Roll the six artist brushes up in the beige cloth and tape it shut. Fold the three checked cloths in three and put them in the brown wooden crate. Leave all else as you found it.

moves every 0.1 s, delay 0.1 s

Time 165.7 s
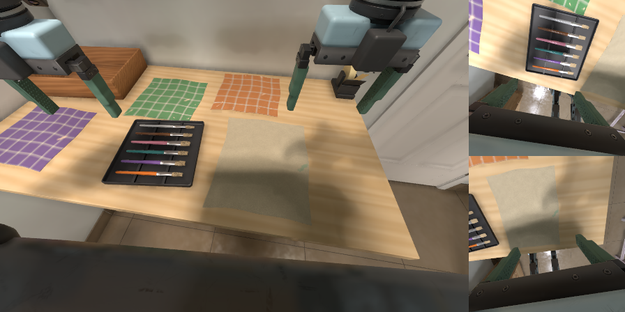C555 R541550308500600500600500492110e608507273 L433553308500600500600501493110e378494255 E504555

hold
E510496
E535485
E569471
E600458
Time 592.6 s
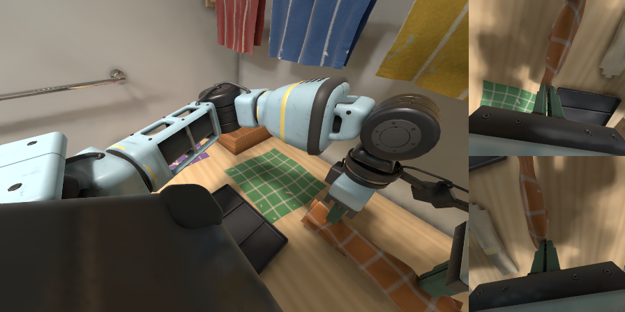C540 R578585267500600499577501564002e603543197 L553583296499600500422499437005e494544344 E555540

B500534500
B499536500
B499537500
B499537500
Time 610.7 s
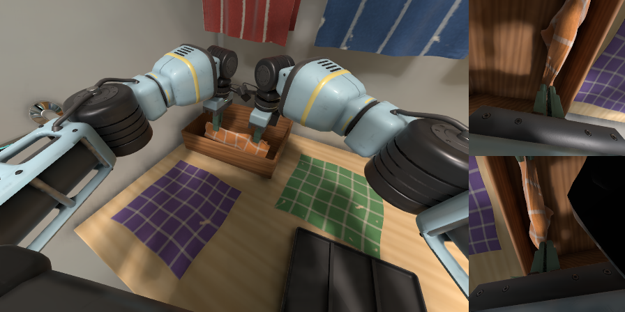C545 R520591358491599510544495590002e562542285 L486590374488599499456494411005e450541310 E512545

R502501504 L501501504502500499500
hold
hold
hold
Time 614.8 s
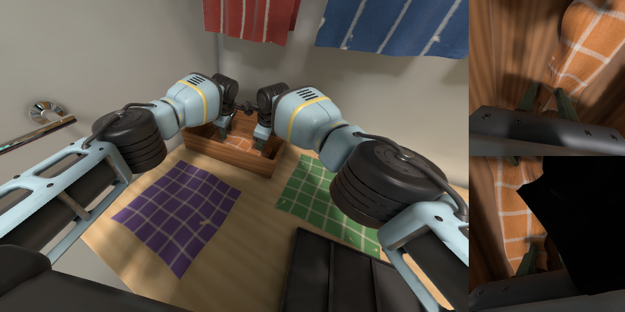C545 R527608371498597525543478588037e552551284 L494607389501597525457523413037e454551309 E512545

R500500501
hold
hold
R499494499500501500500 L499493500
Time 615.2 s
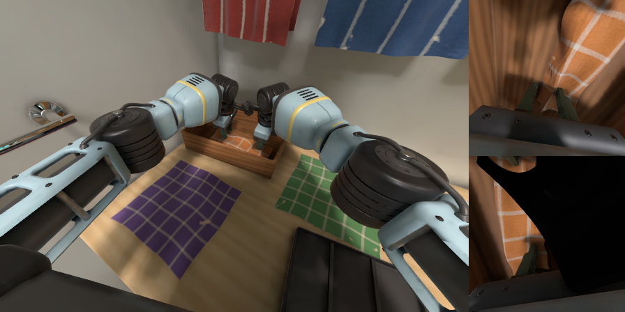C545 R527608372498597525542478588037e552551284 L494607389501597525457523413037e454551309 E512545

R499487497 L498487499500499500503
R499484496e514488501 L498483498499499500500e495488501
R499484496500500500504 L499484496
R498485493499501500500 L498484494498500501500
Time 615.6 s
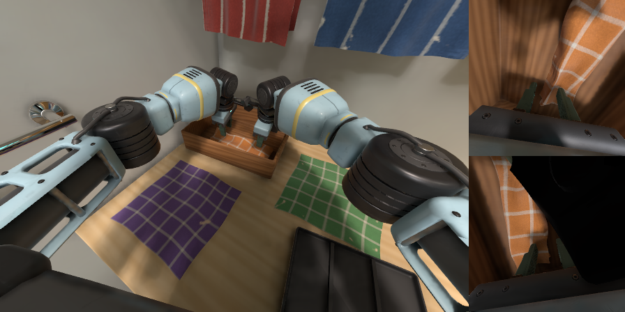C545 R527602370499597526543477587041e556547285 L493600388501597525457523412040e451547310 E512545

R496486490497500501500 L496486490496500502503
R496486488496500501500 L496486488496500502500
R497485488496500501504 L496486488496500502500
R496485488496500501500 L495485488496500502500
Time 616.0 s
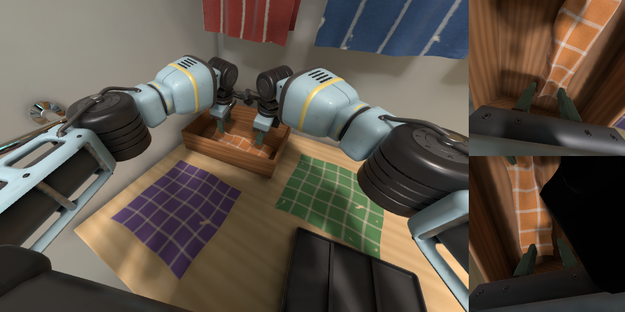C545 R525595366498598521544482588045e560543285 L491594384498598520457517411043e448544310 E512545

R496486488496500501500 L496485488495500502503
R497486486496500501500 L497486487495500502500
R497486485495500501503 L498485485495500502500
R498486484495500501500 L498485484495500502500
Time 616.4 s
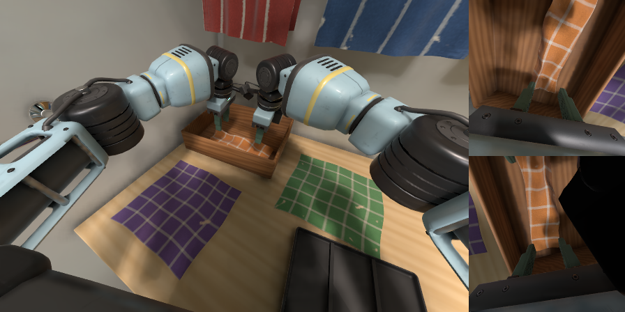C545 R524589360496599515544488589048e563540285 L490588378495599513456509410046e445540311 E512545

R497485484495500500500 L498486484495500502504
R498485484495501500500 L498486484495500503500
R497486485495501501500 L498486485495500503500
R499492491 L499491491
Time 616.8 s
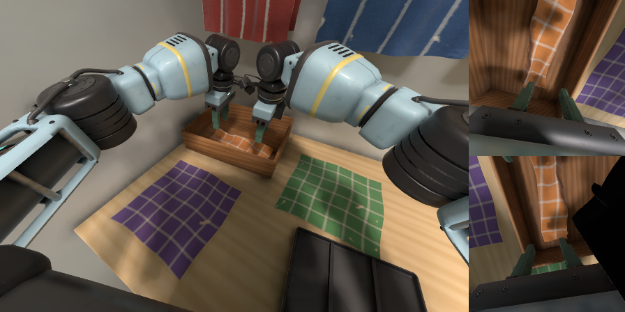C545 R523583353496600508545495589048e566537284 L489582371491599506456501410050e443537311 E512545

hold
R500501500499499500500
hold
R499500500
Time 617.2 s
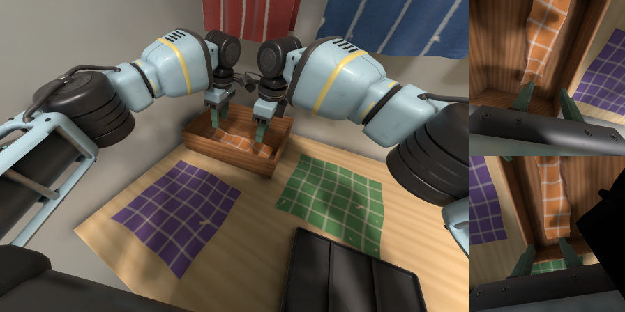C545 R523582352495600506544496590048e566537284 L489581370490599505456500410050e443537310 E512545

hold
L500502500500500500488
L500509503
L500516507501500499483e503506501
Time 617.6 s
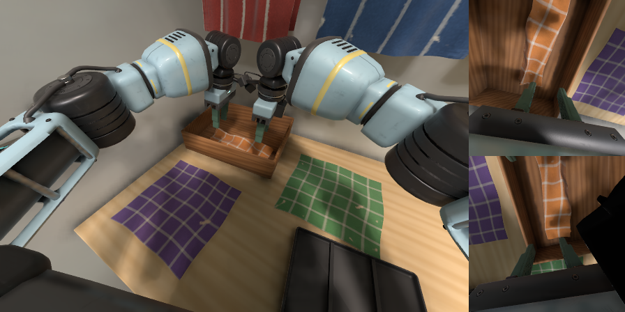C545 R522582352495600506544496590048e566537284 L489582371491599505456500410038e444538311 E512545

L500520508e503507500
L500521508501501499489e505508501
L500521508501501499500
L500520508502500499497
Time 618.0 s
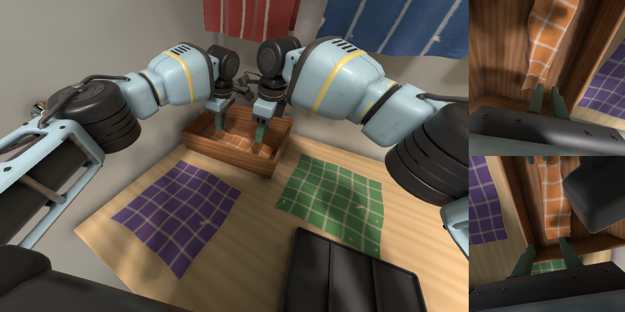C545 R522582352495600506544496590048e566537284 L489591375492599506456502410015e445541311 E512545

L501518507
L502516507501500499497
L502516506501500499500
L502516506502500498500
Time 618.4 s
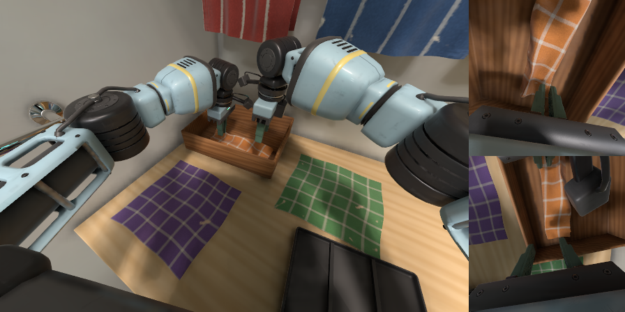C545 R522582352495600506544496590048e566537284 L490599378493599508456504410009e448545310 E512545

L502515506
L501515506501500499500
L501512504
L500510501500500500503
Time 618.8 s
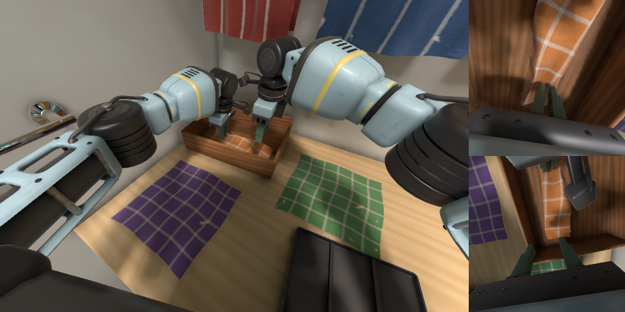C545 R522582352495600506544496590048e566537284 L490605380495599510456506411009e451549310 E512545

L500508500500500500503
L500507500500500500497
L500504500
L500502500
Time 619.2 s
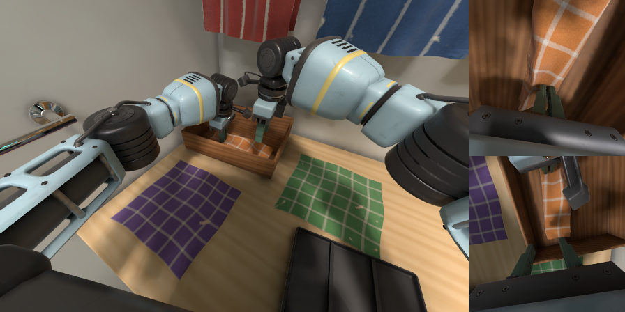C545 R522582352495600506544496590048e566537284 L490608380495599509456506411006e451550310 E512545

hold
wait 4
L500501500
hold
hold
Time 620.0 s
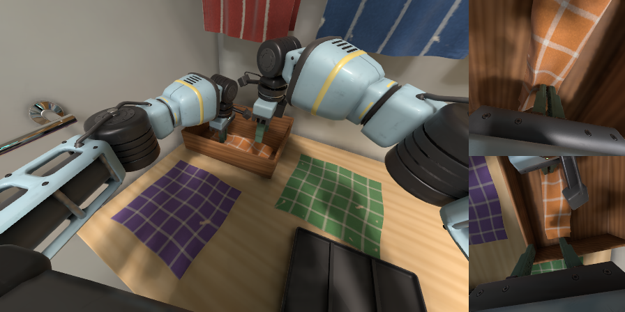C545 R522582352495600506544496590048e566537284 L490608380495599509456506411006e451551310 E512545

L500501500
hold
L500502499
L499501497499500500500
L497501496498500501500
L497501495498500501500
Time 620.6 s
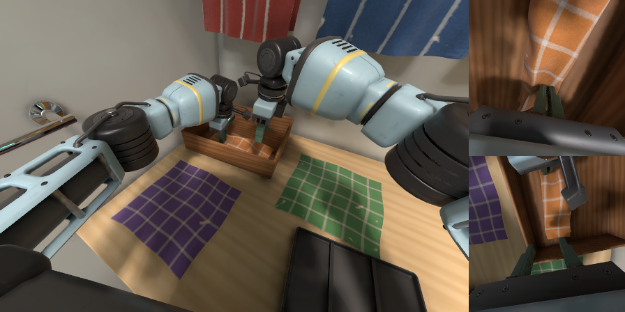C545 R522582352495600506544496590048e566537284 L490608379495600508456505410006e450551310 E512545

L498501495498500501500
L498501495498500501500
L498501495498500501500
L497501495498500501500
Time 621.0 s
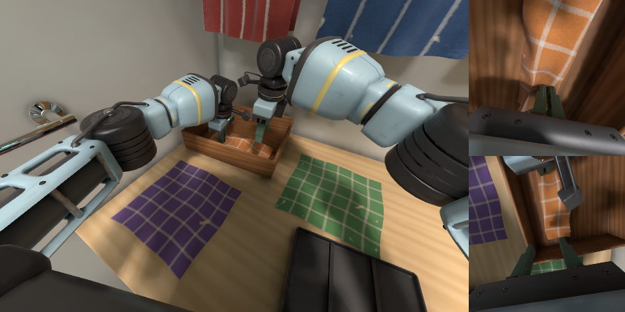C545 R522582352495600506544496590048e566537284 L489608377493600505456502410006e449551310 E512545

L497501495498500501500
L497501496498500501500
L499501497
L500501498
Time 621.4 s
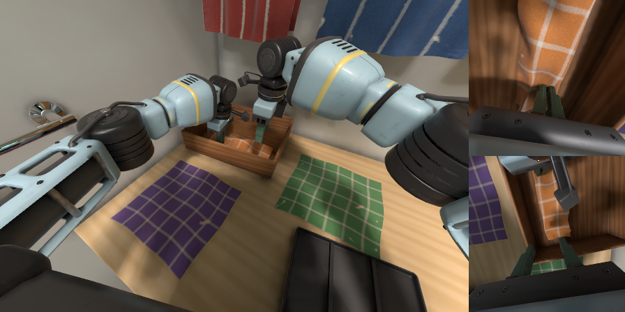C545 R522582352495600506544496590048e566537284 L488608375492600503456499410006e448551310 E512545

hold
hold
hold
L500495501
L500490501
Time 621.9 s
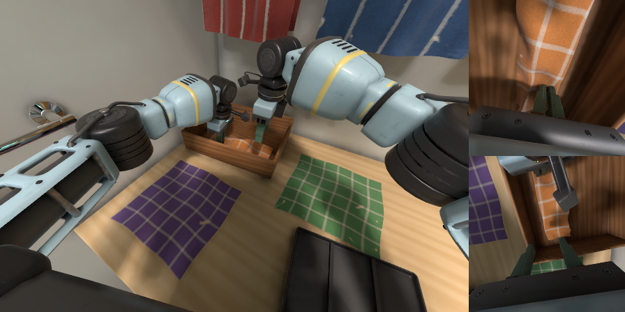C545 R522582352495600506544496590048e566537284 L488608375492600503456499410006e448551310 E512545

L501486502
L501487503
L502491507502500499500
L503496510504500499500
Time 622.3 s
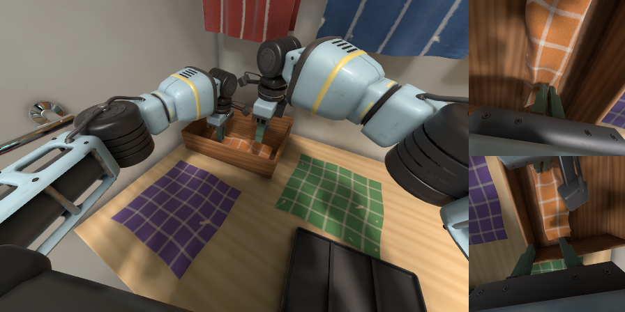C545 R522582352495600506544496590048e566537284 L488603377493600504456500410006e449548310 E512545

L504498512504500498500
L504499512504500498500
L503503509504500499500
L502506505503500499500
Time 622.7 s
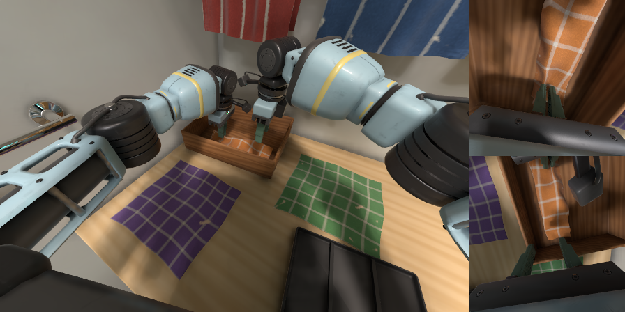C545 R522582352495600506544496590048e566537284 L490603381495599510456507410006e453548310 E512545

L502508503502500499500
L501507503502500499500
L502506503502500499500
L501505503502500499500
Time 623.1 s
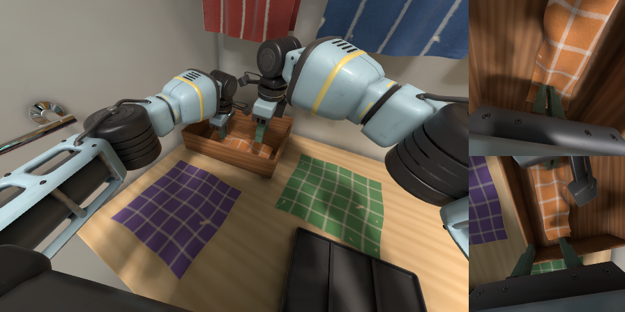C545 R522582352495600506544496590048e566537284 L490606382496599513456510411006e452550310 E512545

L501504503
L501504503501500499500
L502504503502500499500
L501504502
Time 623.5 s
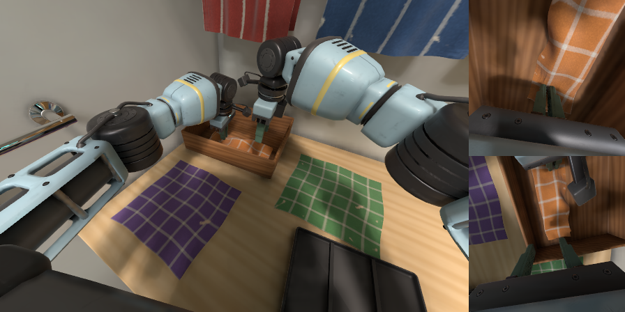C545 R522582352495600506544496590048e566537284 L491607384498599515456513411006e452551309 E512545

L500503502
hold
L501501500
L500500500500500500505
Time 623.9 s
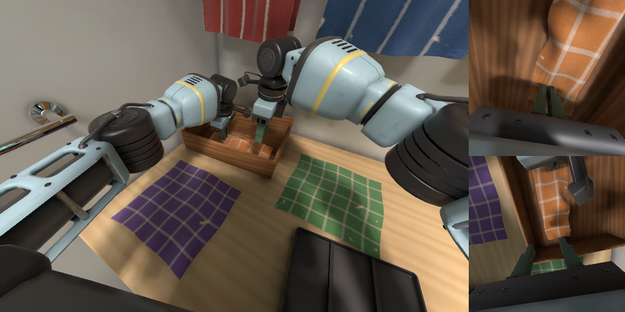C545 R522582352495600506544496590048e566537284 L491608384498599515456513411006e453551309 E512545

L500494499
L501487497500500501504
L500482496500500502500
L500482495499500502505
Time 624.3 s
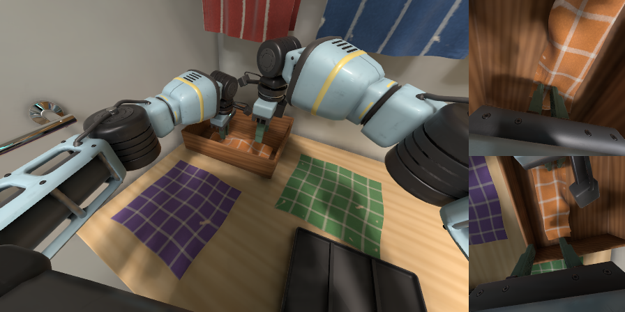C545 R522582352495600506544496590048e566537284 L491603383496599516456512411014e451549310 E512545

L500481492498500501500
L501481487497500501504
L500479485496500502500
L500479485496500502504e494486501
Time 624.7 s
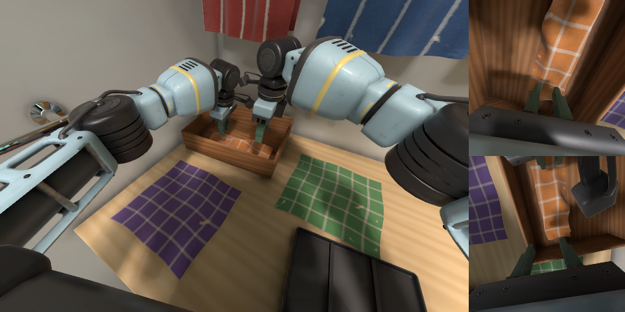C545 R522582352495600506544496590048e566537284 L491595378494599512456508411023e448545310 E512545

L500480485496500502500
L499480485496500502505
L500480485496500502500
L500480486496500501500
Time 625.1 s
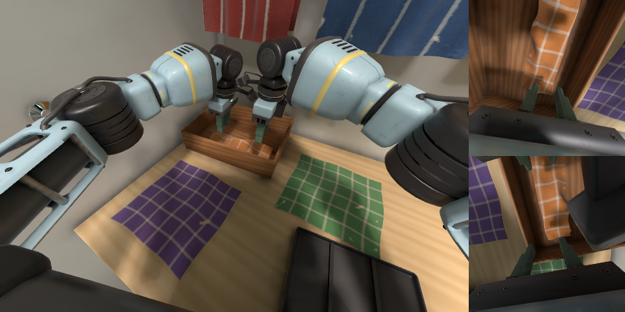C545 R522582352495600506544496590048e566537284 L491586372491599506456502410032e445540311 E512545

L501488491
hold
hold
hold
hold
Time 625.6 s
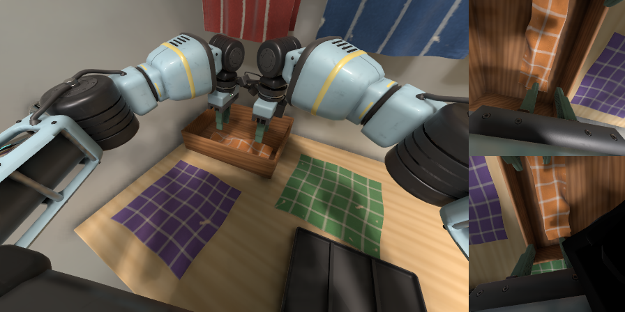C545 R522582352495600506544496590048e566537284 L491583369491599504456500410032e444538311 E512545

R507500495 L504500495500499500500
R513500491499498499497 L510499489499498499500
R519500488498497499500 L514498484499498499500
R520500486498497500500 L516498481500498499500
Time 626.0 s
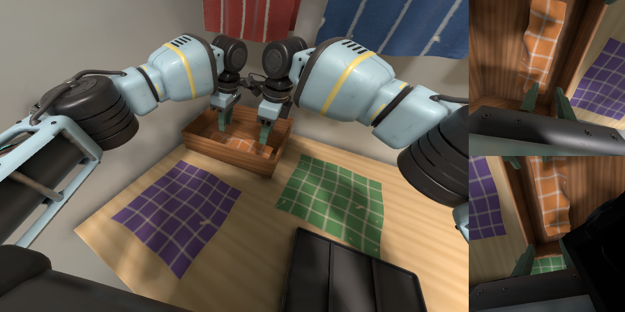C545 R527582349496600505542497591045e573537283 L495583365492600503457499409032e444539311 E512545

R523500484498497500496 L517498480499497498500
R525500482498496499493 L519498478499496498500e498498499
R526501481498495499500 L519498476499496498500
R525502481498495499500 L518499475499495497500
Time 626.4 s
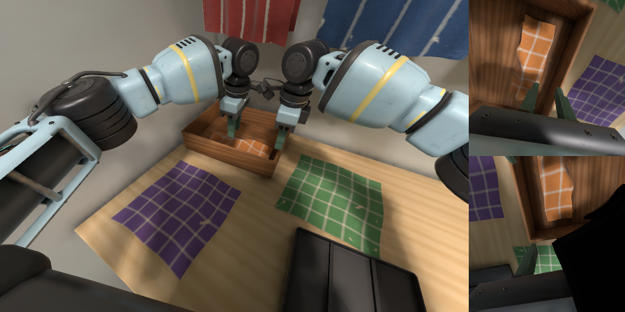C545 R538583342497600503537499593038e586539280 L503583356494600502462500407032e443539311 E512545

R523503481498494498500 L516501475499494497500
R522502481499494498495 L514501476499493498500
R521502482499494499500e525499488 L513502478499493498500
R520502483499495499500 L513502479499494498500
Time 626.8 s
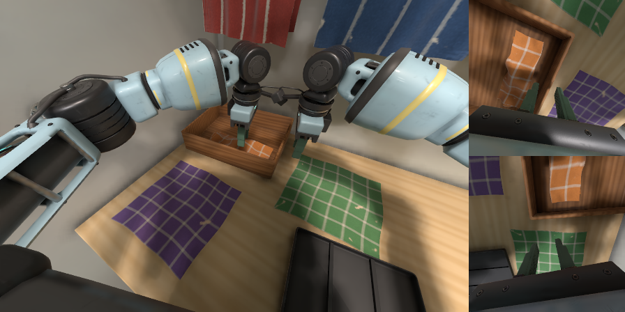C545 R547584333499600501529499596033e598539275 L509583345498600501471500404032e442540311 E512545

R516502485499496499500 L511501482499495498500
R512501489499496499500 L508500486499496499500
R507501494 L504501492499498499500e499498500
hold
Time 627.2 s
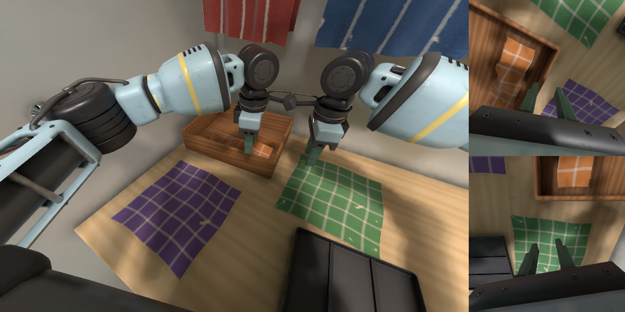C545 R553584328500600500523500597033e604540272 L512583339500600500477500403032e442541311 E512545

L500500500
hold
R500500500
L500500500 B500500499
B501499497
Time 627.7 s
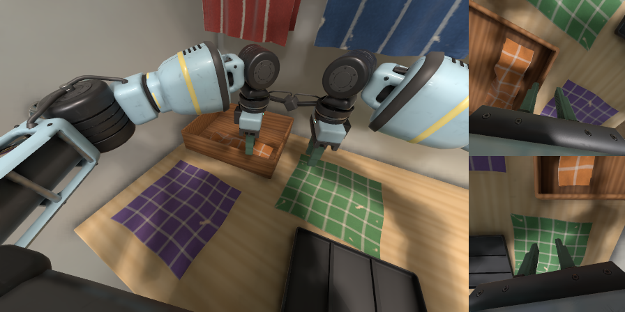C545 R553584328500600500523500597033e604539272 L512583339500600500477500403032e442540311 E512545

B501498495
B501498493
B502497491
B502497489
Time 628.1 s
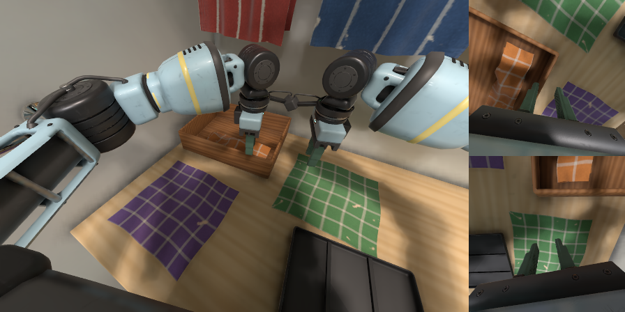C545 R553584328500600500523500597033e604539272 L512583339500600500477500403032e442540311 E512545

B503496488
B503495487
B503495485
B503495484
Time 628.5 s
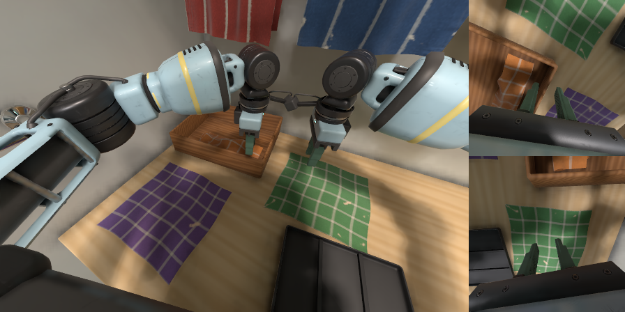C545 R553584328500600500523500597033e604539271 L513583339500600500477500403032e443540311 E512545

B503495483
B504495483
B504495483
B503494483
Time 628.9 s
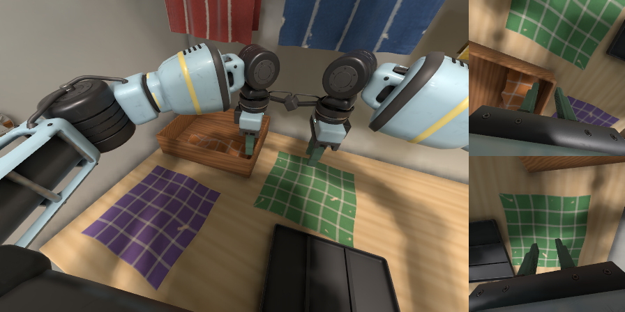C545 R553584328500600500523500597033e604539271 L512583339500600500477500403032e443540312 E512545

B503494483
B503495483
B503495484
B503495485
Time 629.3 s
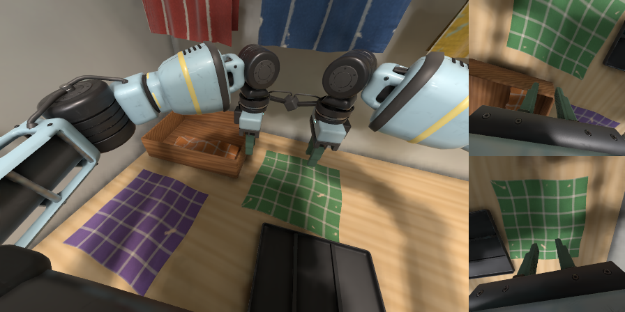C545 R553584328500600500523500597033e604539272 L512583339500600500477500403032e442540311 E512545

B503496487
B503496488
B502497490
B502497491
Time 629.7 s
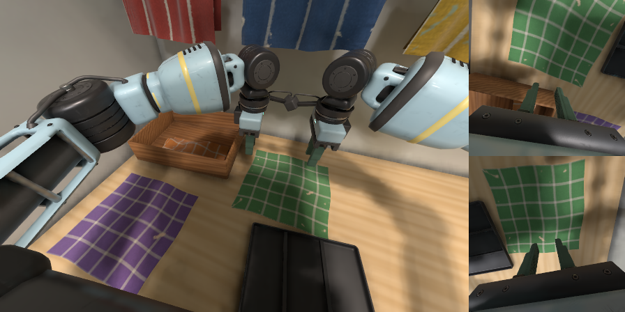C545 R553584328500600500523500597033e604539272 L512583339500600500477500403032e442540311 E512545

B502498493
B501498495
hold
B500500499
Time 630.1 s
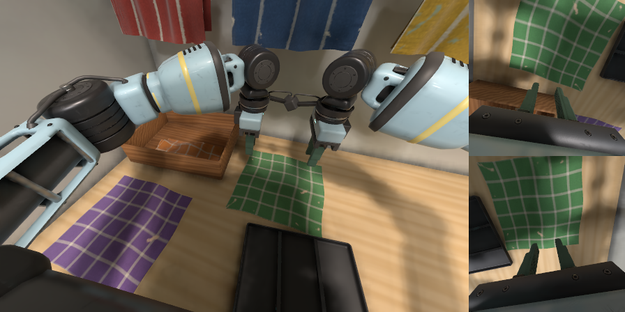C545 R553584328500600500523500597033e604539272 L512583339500600500477500403032e442540311 E512545

hold
B500500498
B501499497
B501498496
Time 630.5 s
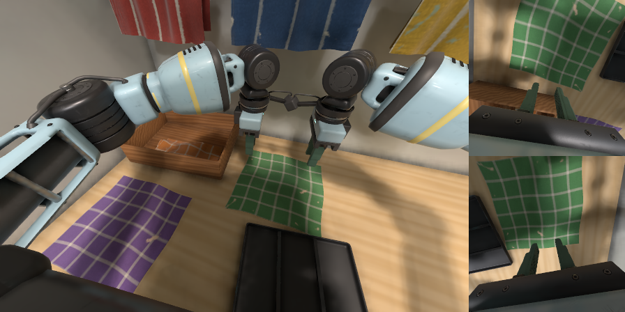C545 R553584328500600500523500597033e604539272 L513583339500600500477500403032e442540311 E512545

B501498495
B501498494
B501498493
B502498493
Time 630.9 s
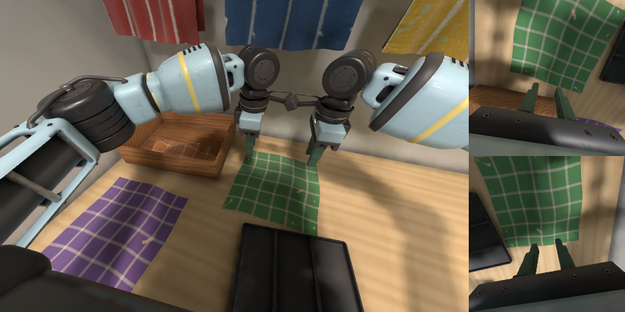C545 R553584328500600500523500597033e604539272 L512583339500600500477500403032e442540311 E512545

B502498493
B502497492
B501497491
B502497491
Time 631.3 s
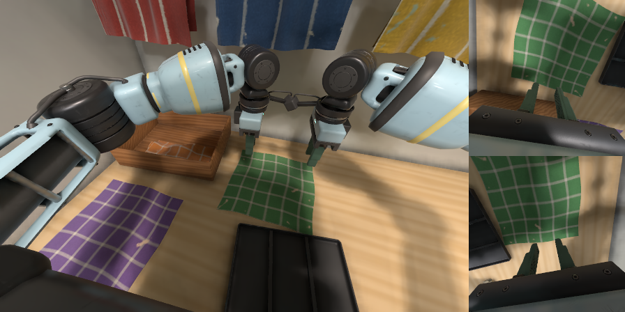C545 R553584328500600500523500597033e604539271 L513583339500600500477500403032e442540311 E512545

B502497492
B502497492
B501498492
B501498492
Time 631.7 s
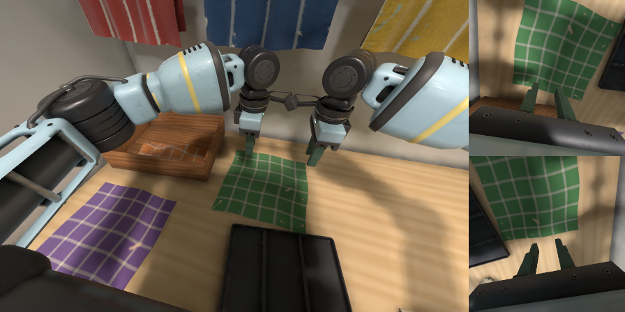C545 R553584328500600500523500597033e604539271 L512583339500600500477500403032e442540311 E512545

B502498492
B502498493
B501498493
B501498494
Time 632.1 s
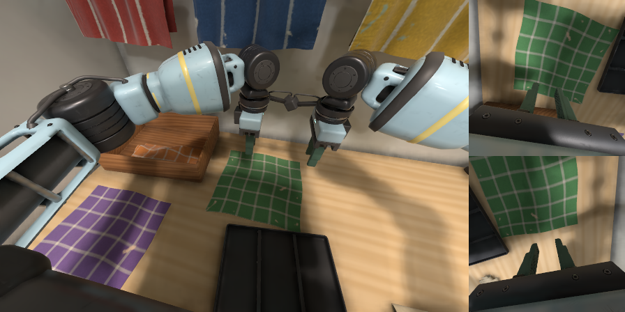C545 R553584328500600500523500597033e604539271 L512583339500600500477500403032e442540311 E512545

B501498495
B501499496
B501499497
hold
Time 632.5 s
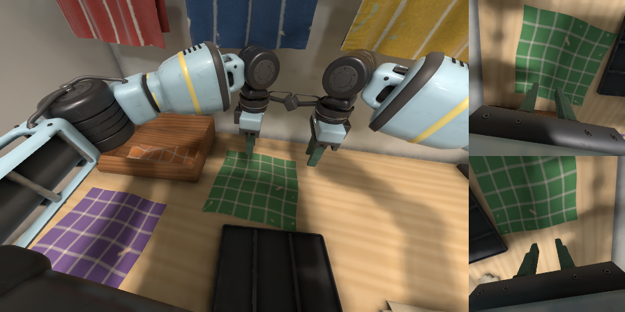C545 R553584328500600500523500597033e604539272 L512583339500600500477500403032e442540311 E512545

hold
hold
E499501
E488513
E472530
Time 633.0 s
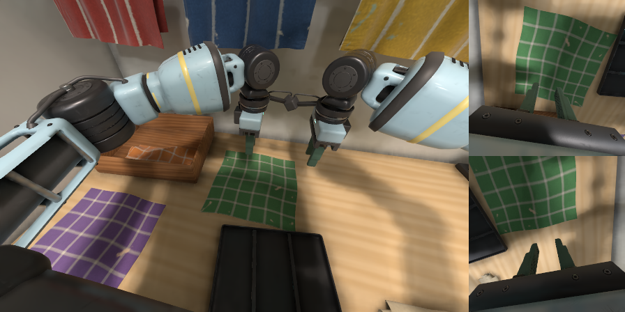C545 R552584329500600500523500597033e604539272 L512583339500600500477500403032e441540311 E512545

E462542
E467537
hold
hold
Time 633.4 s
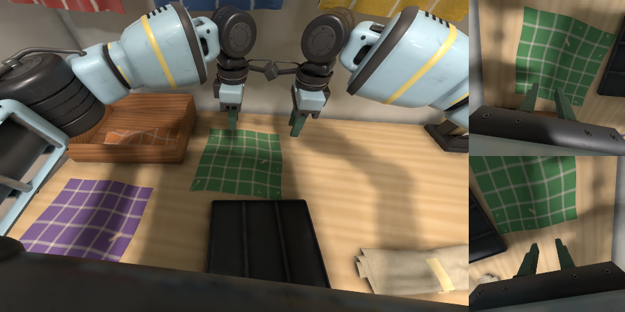C554 R539581336500600500510500600033e597536288 L497580341500600500491500400032e431537304 E504554

hold
hold
hold
hold
R495508502 L494508502
